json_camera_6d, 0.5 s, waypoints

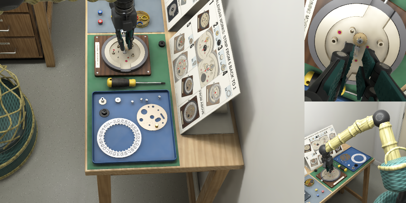R -101 -218 1674, -3 65 76, 96 -20 21, 16. Camera 1396, 7 -53 -85
{"arm": {"position": [-0.101, -0.218, 1.674], "rotation": [-0.286, -0.734, 0.616, 0.958, -0.201, 0.205], "gripper": 0.016}}

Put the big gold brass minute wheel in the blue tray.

{"arm": {"position": [-0.103, -0.199, 1.704], "rotation": [-0.285, -0.735, 0.615, 0.958, -0.200, 0.205], "gripper": 0.016}}
